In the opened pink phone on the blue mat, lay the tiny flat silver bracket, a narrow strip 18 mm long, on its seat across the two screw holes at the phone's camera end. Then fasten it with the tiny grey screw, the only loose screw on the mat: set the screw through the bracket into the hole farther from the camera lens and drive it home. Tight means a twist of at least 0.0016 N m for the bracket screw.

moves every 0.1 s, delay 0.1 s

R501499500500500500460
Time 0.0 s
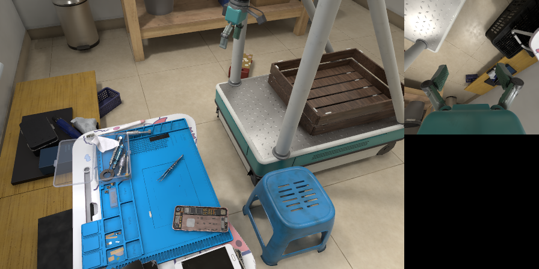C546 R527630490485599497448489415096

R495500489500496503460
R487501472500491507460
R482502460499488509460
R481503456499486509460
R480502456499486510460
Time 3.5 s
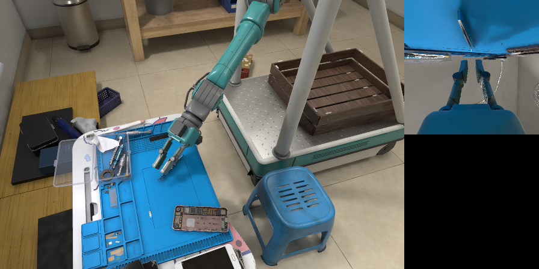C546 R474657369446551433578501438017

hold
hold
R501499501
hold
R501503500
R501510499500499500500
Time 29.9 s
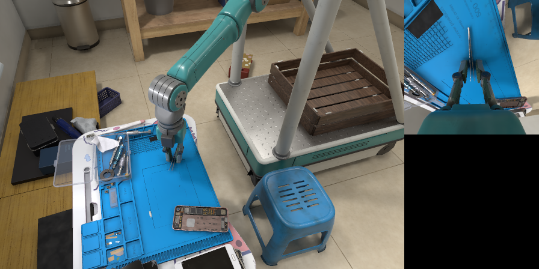C546 R481663384500600499598500481018

R500496500484500503500
R500496498482500503500
R500497496482500504500
R500498496482500504500
R499498496482500503500
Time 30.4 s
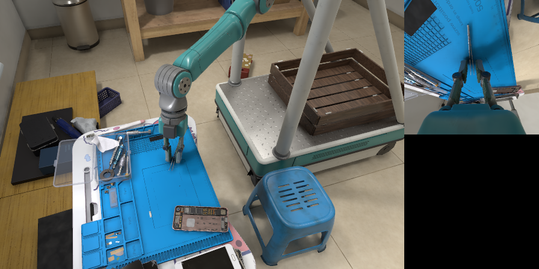C546 R480662383495596472598500481018

R499498496483500503500
R500498496483500504500
R500498497482500504500
R500499497482500504500
R500499496482500503500
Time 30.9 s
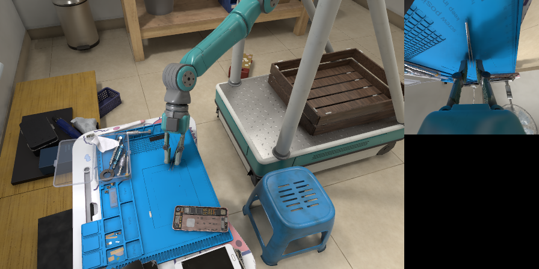C546 R480661381489581443598500481018

R500499496482500503500
R500499497482500504500
R500501498483500504500
R500501500483500503500
R500500501487500503500
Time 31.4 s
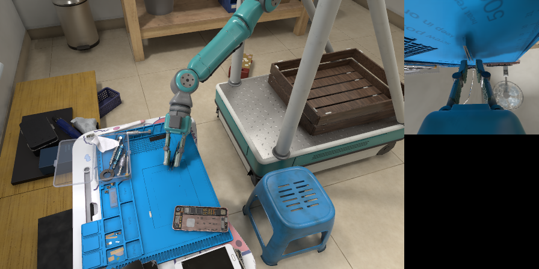C546 R480662379485558420598500481018

R500499501493500502500
hold
hold
hold
R502499500
R502500500500500500482
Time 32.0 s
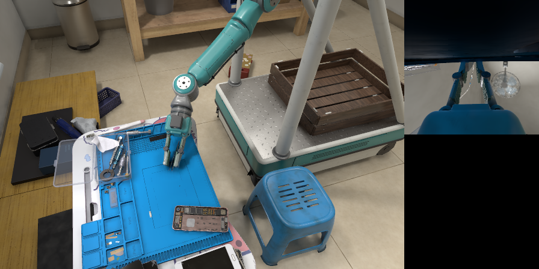C546 R479662379483547413598500481018

hold
hold
hold
hold
hold
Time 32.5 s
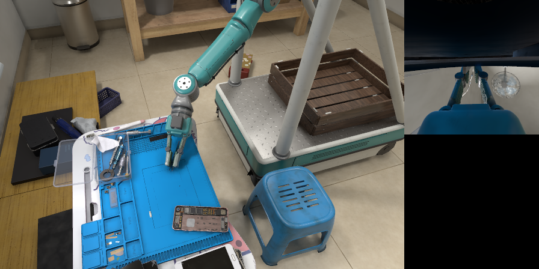C546 R480663379484547413598500481003

hold
hold
R501489498504500499500
R500480497508498501500
R498481495509493510500
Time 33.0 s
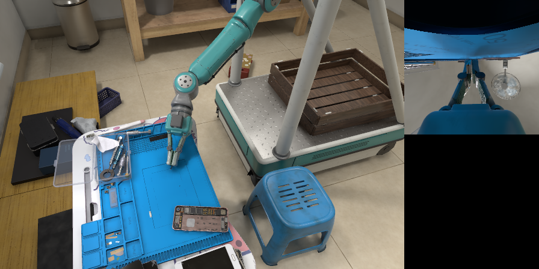C546 R480660378484551415598501482001

R498488493509486518500
R498491491509483522500
R497492490509483522500
R497493490509482522500
R498493491509482522500
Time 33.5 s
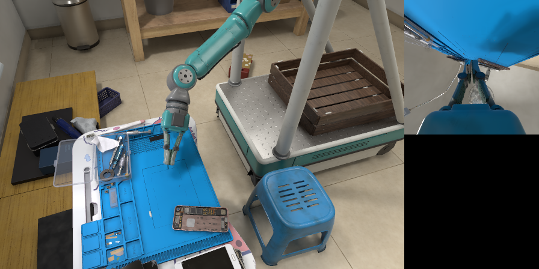C546 R478654374486560421593536511001

R498493490508482522500
R498493490508483522500
R498494491509483522500
R498495491509483522500
R498496491509482523500
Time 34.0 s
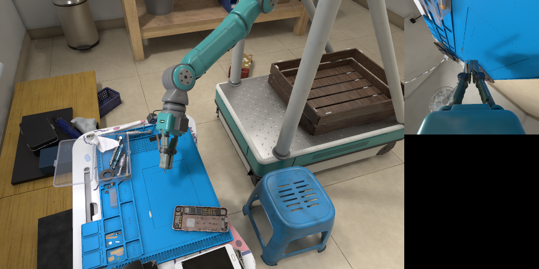C546 R477652368485566427561564546001

R499497491508482522500
R499497492507482521500
R498498492507481521500
R497499492506479520500
R497499492505478520500
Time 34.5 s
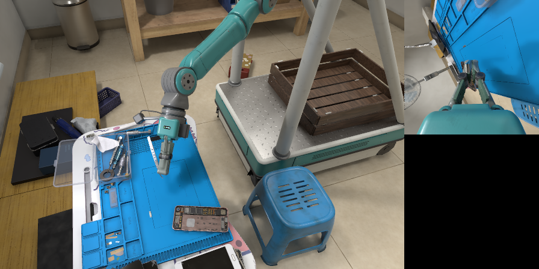C546 R476651363482570431511572569001

R497500493504478520500
R497501492505478519500
R497502493505479519500
R497501492505478520500
R497502493505478520500
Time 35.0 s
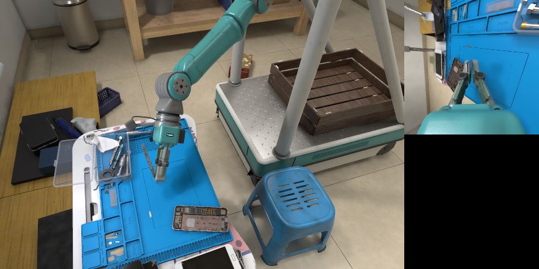C546 R474652359486570430457559568001

R496501492505478519500
R497502493505478519500
R496502492505478520500
R497503492505478520500
R497502492504478519500
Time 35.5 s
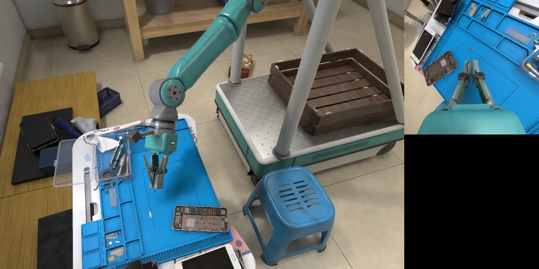C546 R472654354488572431416529545001

R497502493505478519500
R496503494505480519500
R498505495503487512500
R498507496501495505500
R499509497500499501500
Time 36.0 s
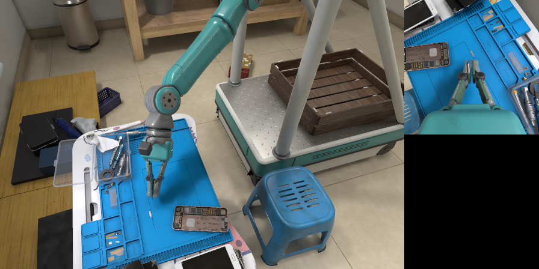C546 R470657350490573433401500516001

R499508499
R500505500
hold
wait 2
R500498501500500500510
R500498501500500500507
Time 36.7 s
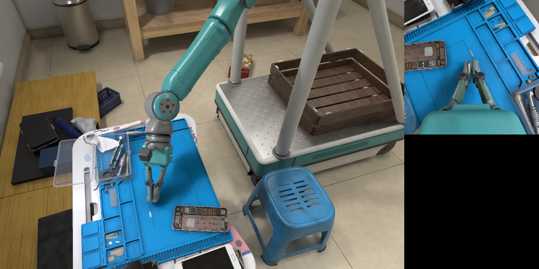C546 R469661350490573433401500515001

hold
hold
hold
R501499501
hold
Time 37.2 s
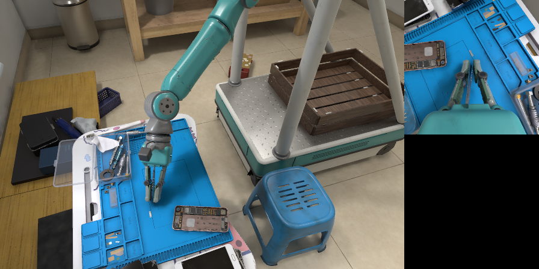C546 R469661350490573433401500515007

hold
hold
hold
R500498500504500500500
R500498499508500499500
R501498498509500499500
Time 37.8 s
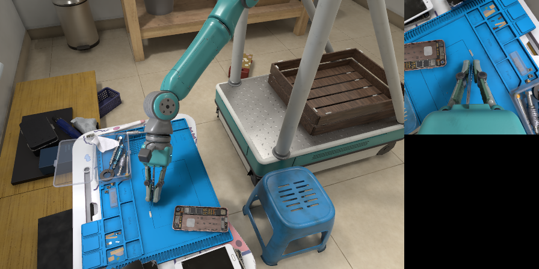C546 R469661350490576436401500515007

R501498498508500499500
R501498499505500499500
R501499500
R500500500
hold
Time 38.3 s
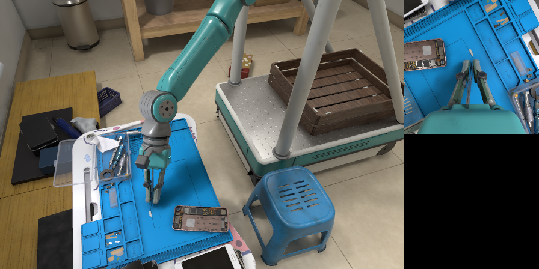C546 R469660349491582443401500515007

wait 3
R501498500
R501496499
R500496496
R499496493
R499497492
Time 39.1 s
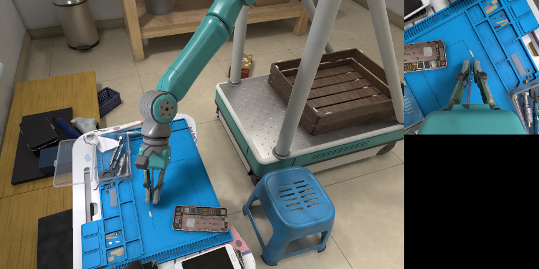C546 R469660348491582443401500515007

R499498492
R499498492
R499498493
R500499496
hold
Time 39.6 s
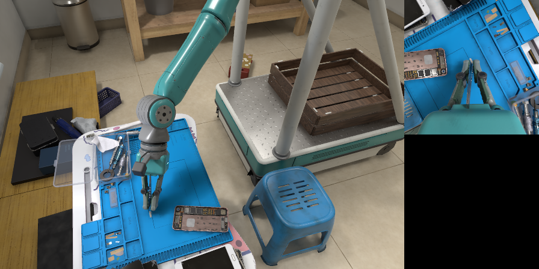C546 R468660343491582443401500515007

R501499500
hold
hold
hold
R500499501
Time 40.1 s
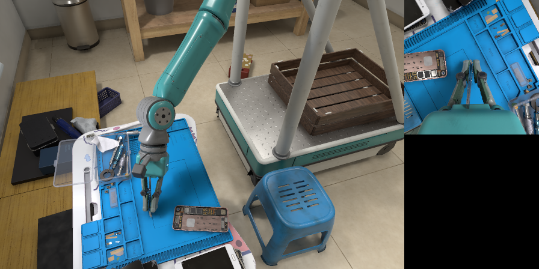C546 R468660343491582443401500515007

hold
hold
hold
R501498501
R501497501
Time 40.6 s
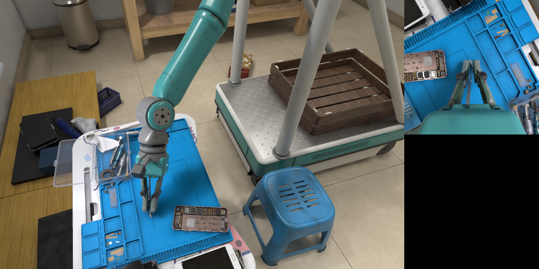C546 R468660343491582443401500515007

R502497502
hold
hold
R500499500
R501500501
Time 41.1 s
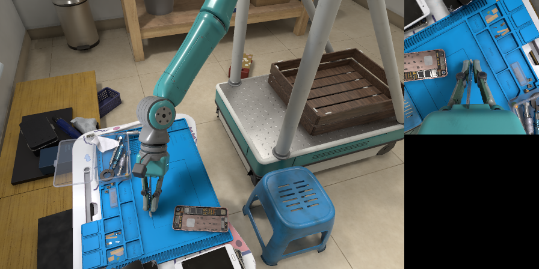C546 R469660343491582443401500515007

hold
R501499501
hold
R501499501
hold
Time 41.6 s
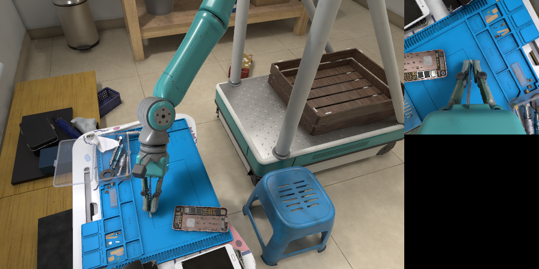C546 R468660343491582443401500515007

R501499502500500500497
hold
hold
hold
hold
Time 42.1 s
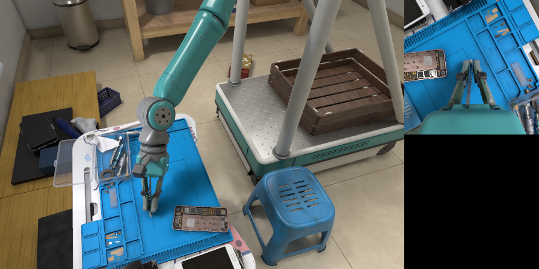C546 R469660343491582443401500515006

hold
hold
hold
R500499501500500500508
hold
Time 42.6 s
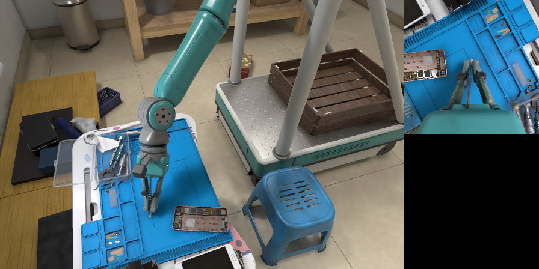C546 R469660343491582443401500515005

hold
hold
hold
hold
hold
R501494500
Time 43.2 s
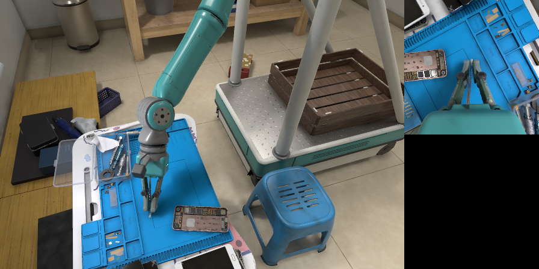C546 R469660343492582443401500515005

R503489500
R509488500
R515491499500499500500
R521495497500497500500
R525497495499497500500
